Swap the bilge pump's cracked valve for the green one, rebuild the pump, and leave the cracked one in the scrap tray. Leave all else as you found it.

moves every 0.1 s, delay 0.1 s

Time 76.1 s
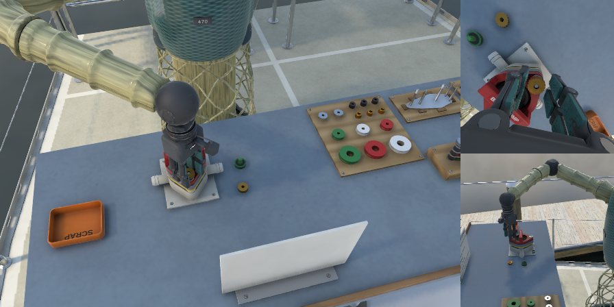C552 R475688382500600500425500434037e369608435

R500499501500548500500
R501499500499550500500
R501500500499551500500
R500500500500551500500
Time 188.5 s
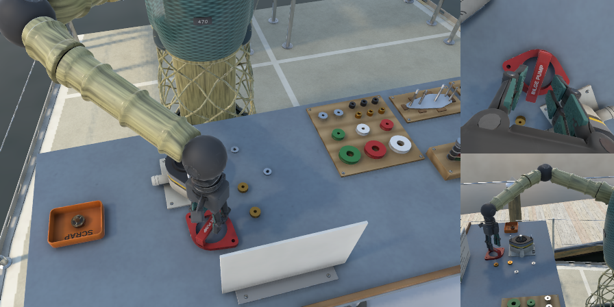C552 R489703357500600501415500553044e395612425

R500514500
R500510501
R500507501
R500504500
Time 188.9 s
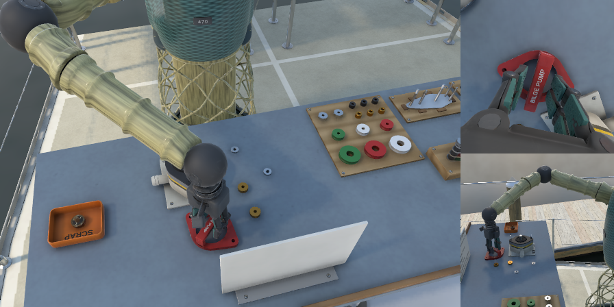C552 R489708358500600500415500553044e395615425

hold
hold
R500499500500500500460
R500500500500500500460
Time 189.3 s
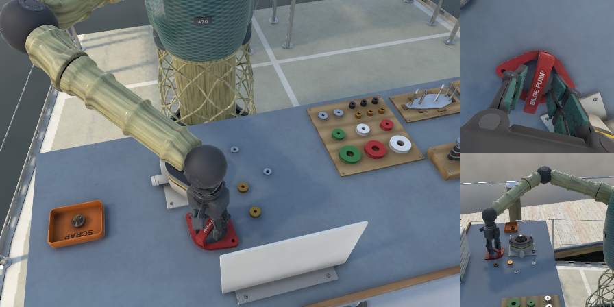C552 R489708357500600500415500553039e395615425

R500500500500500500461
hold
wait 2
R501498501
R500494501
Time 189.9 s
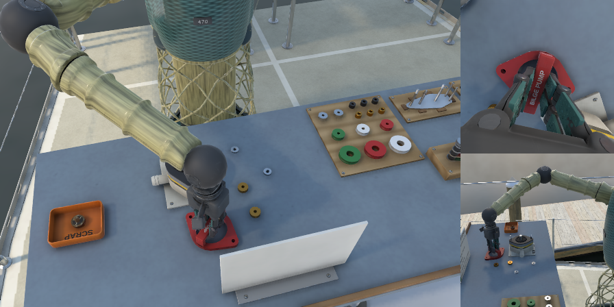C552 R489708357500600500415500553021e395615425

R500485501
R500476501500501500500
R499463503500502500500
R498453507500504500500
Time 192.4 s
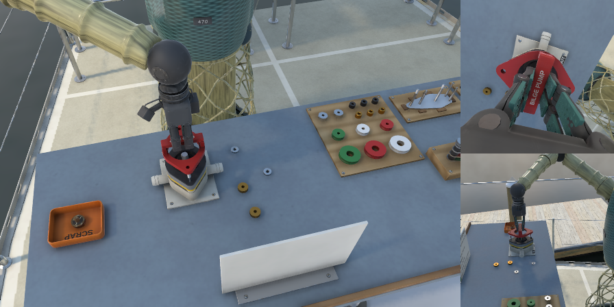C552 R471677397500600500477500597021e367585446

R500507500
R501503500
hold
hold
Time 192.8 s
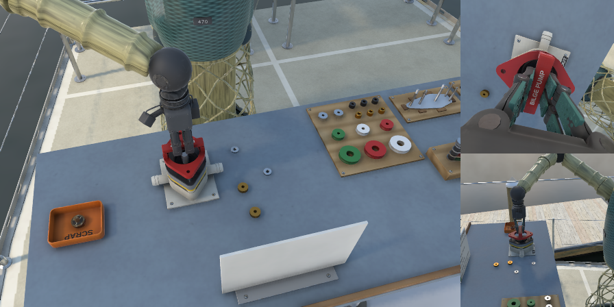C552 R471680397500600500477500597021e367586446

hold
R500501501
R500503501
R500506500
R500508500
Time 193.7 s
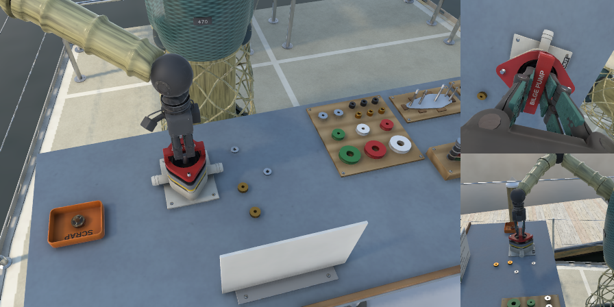C552 R471684397500600500477500597021e367588445

hold
R500501500
R500502500
R500505500
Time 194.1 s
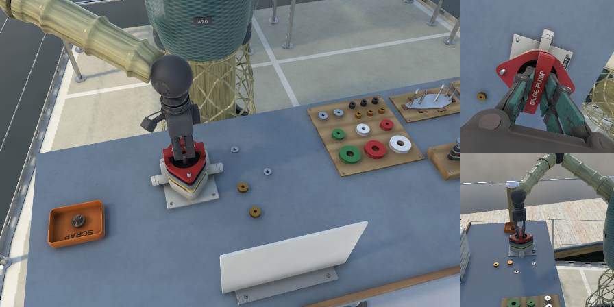C552 R471685397500600500477500597021e367588444

R501507500
R501506500
R500503500
R500501500
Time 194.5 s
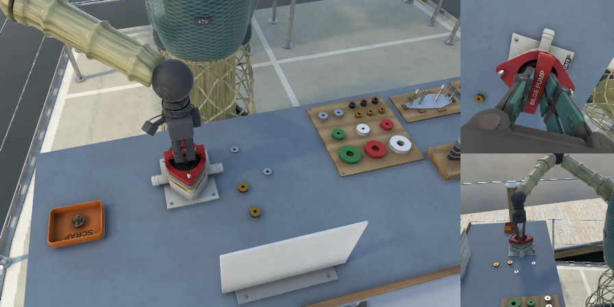C552 R471687397500600500477500597021e368589444

hold
hold
R501501500500500500515
hold
R500501500
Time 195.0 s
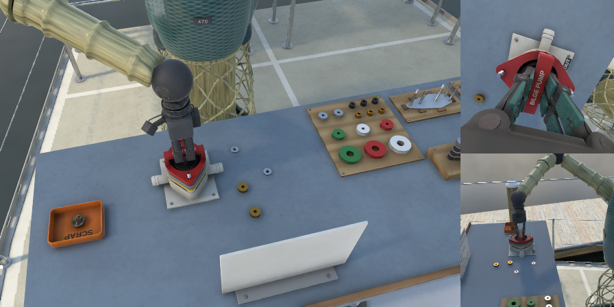C552 R471687397500600500477500597033e368589444

hold
hold
hold
R501498500
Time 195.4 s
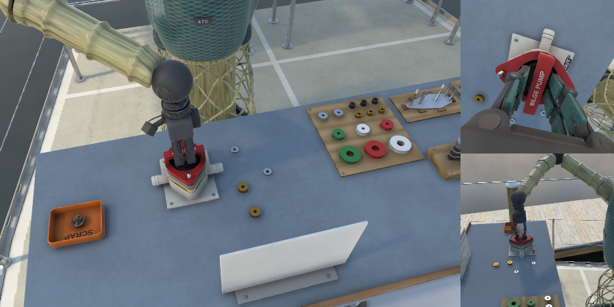C552 R471688397500600500477500597036e368589444

R501495501
R500490501
R501485500
R509481501500497500500
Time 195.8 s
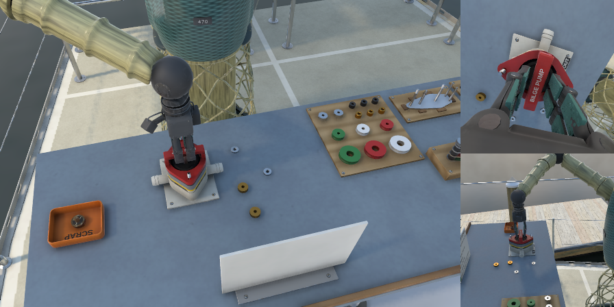C552 R471683397500600500477500597036e367587445

R519481503501492500500
R532488504500487500500
R543496504500483501500
R551503505500480501500
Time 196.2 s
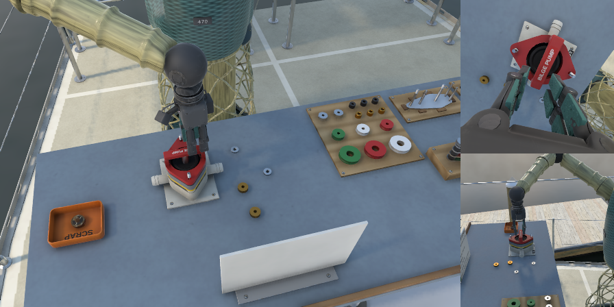C552 R484678398500600500460500591036e377586441

R554508506500478500500
R555512507500478499500
R553517506500479499500
R551524506500480499500
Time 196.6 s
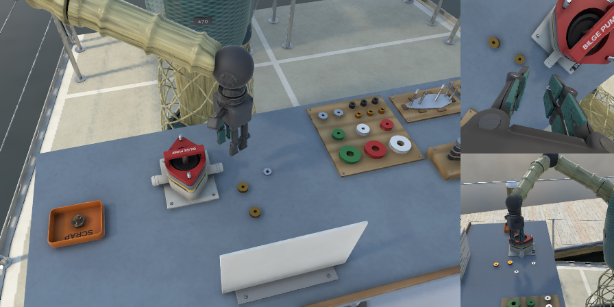C552 R508683401499600501432499574036e397590433

R547529505499481499500
R538532504499485500500
R527532503500489500500
R516528502500493499500
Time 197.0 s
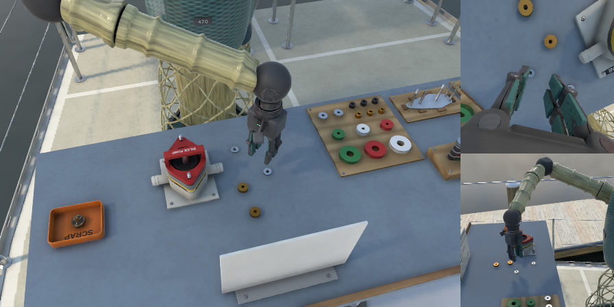C552 R525696403499600501417499556036e414600427

R507523501
R502513500499499499500
R501506500
hold
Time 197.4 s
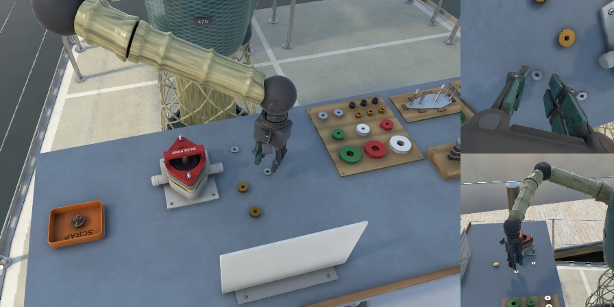C552 R527703403500600500415500553036e416604425

hold
hold
hold
R500501500
R500504500
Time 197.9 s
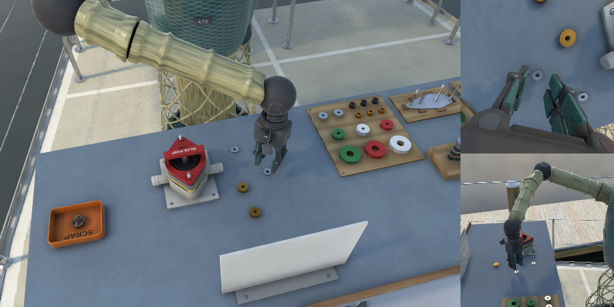C552 R527703403500600500415500553036e416604425

R500509500
R500514500501500500500e504505498
R500517500
R500518500
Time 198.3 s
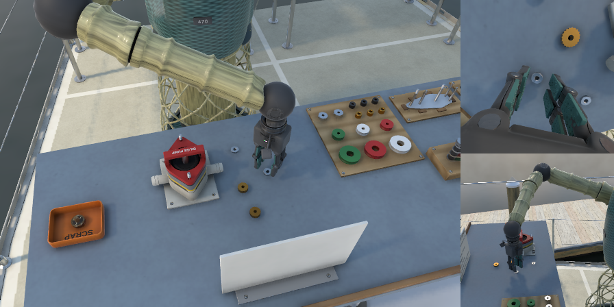C552 R527709403500600501415500553036e417606424

R500515501
R500510501
R500506500
R500504500
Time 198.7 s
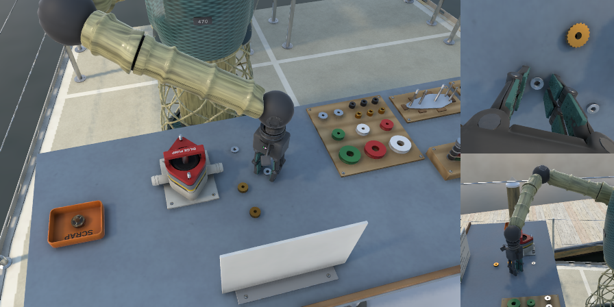C552 R527714403500600501415500553036e418609424

hold
hold
hold
R500500500500500500464
hold
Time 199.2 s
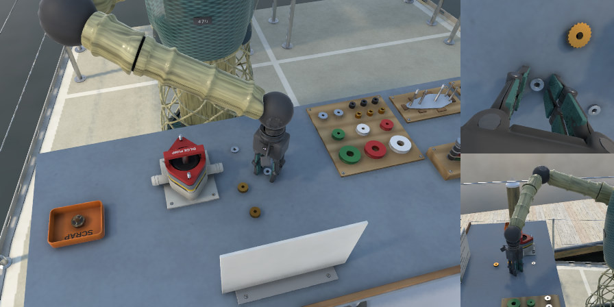C552 R527714403500600500415500553036e418609424

hold
hold
hold
hold
hold
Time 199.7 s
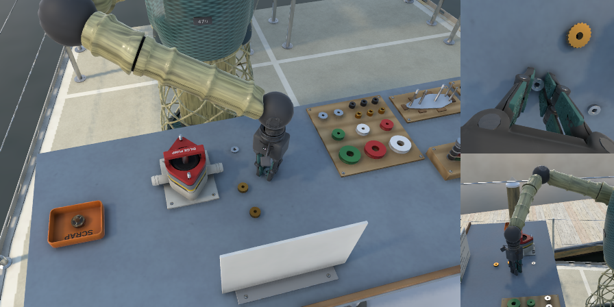C552 R527714403500600501415500553019e418609424

hold
R501498500
R500496500
R500489500
R498481500500499500500
R494470498500497501500
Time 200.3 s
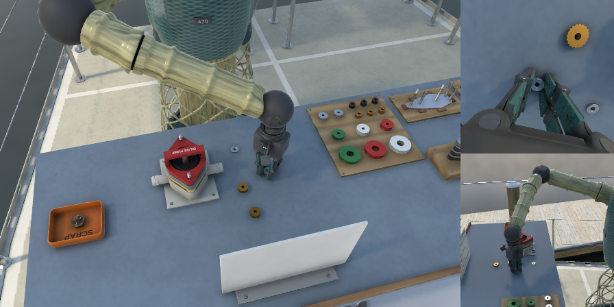C552 R527711402500600500415500553019e417606424

R489461496500495501500
R481457492500491500500
R472457489500488500500
R465460486501485500500
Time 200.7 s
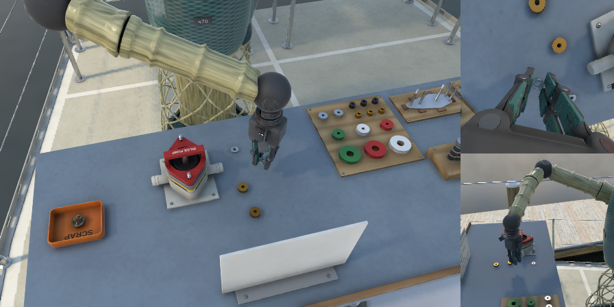C552 R520694400500600500410500543019e407599428

R461464484501483500500
R458469482500481501500
R455474482500480501500
R453478481500480501500
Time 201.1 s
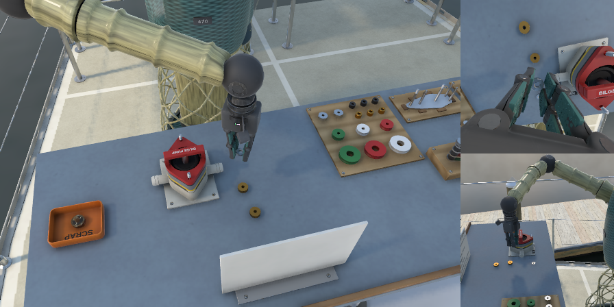C552 R502679393500600500402500517019e389596432

R453483480500480501500
R456490481500481501500
R461497484500483500500
R471504488500487500500
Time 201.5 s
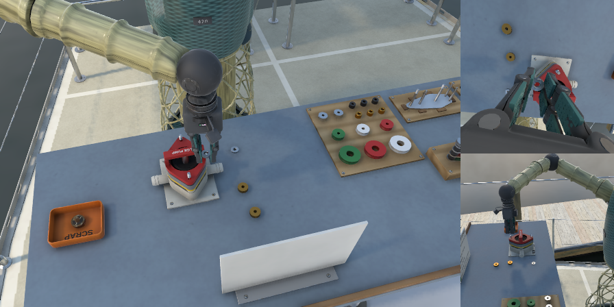C552 R482673385500600500401500488019e373599436

R482508492500492501500
R493507496500496501500
R499504499
hold
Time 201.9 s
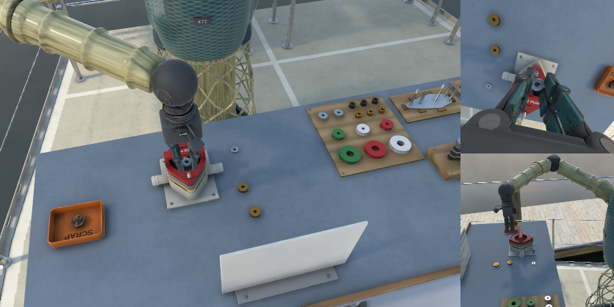C552 R475676382500600501403500477019e370601437

R500501501
hold
hold
R501501500
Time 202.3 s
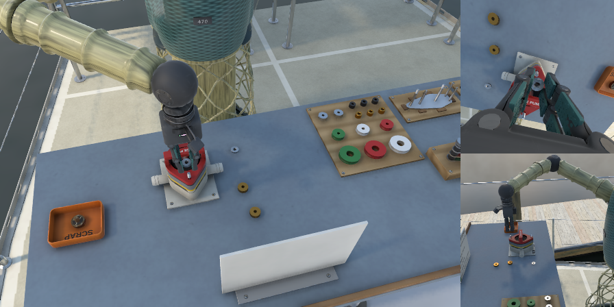C552 R475676382500600500403500477019e370601437

R501503500
R501507500
R501512500
R501515500
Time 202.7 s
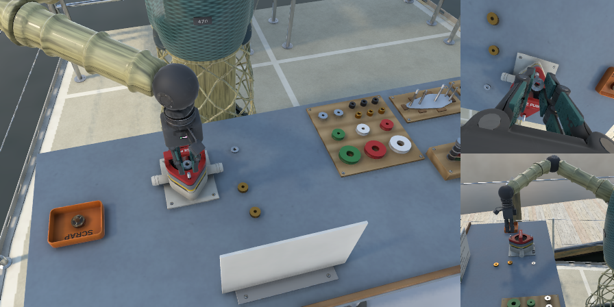C552 R475679382499600500403500477019e370603436

R501516500
R501514501
R500511501
R500508500
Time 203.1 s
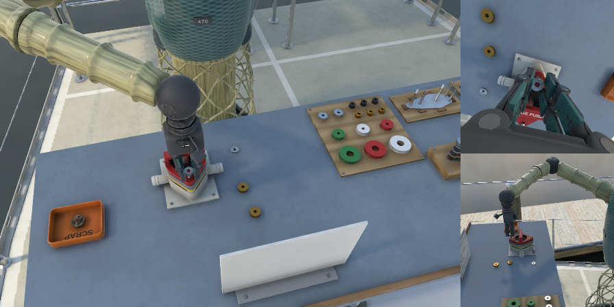C552 R475686382499600500403500477019e370605435

R500504500
hold
hold
R501501500
R501503500
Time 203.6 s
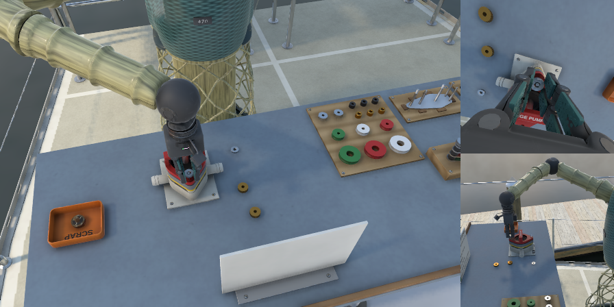C552 R475687382500600500403500477019e370606435

R500505500
R500506501
R500507501
R500507500
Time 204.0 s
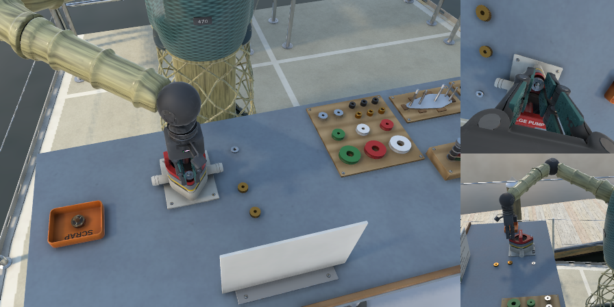C552 R475690382500600500403500477019e370607435

R501505500
R501503500
hold
hold
R500501500500500499513
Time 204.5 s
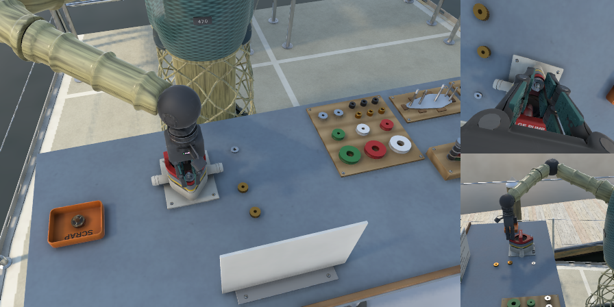C552 R475691382499600500403500477019e370608434

hold
hold
hold
hold
